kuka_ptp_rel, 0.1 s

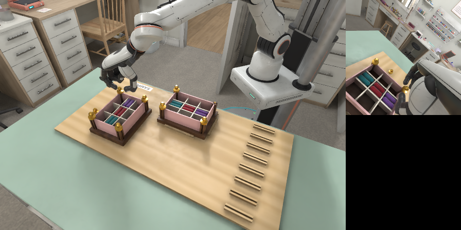R joints -10 36 69 -52 64 46, 811 45 116, -2 -1 -100, 78 -62 -1, 15, tips 24 41 154, 24 92 157, 9 61 105, -14 57 94, -31 55 84. Torso joints 393. Camera 853 740 632, -25 -67 -70, -94 35 1

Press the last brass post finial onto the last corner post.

PTP_REL {A1 1.07, A2 1.65, A3 -2.28, A4 3.46, A5 -2.24, A6 -5.14}
GRIP(14.5)
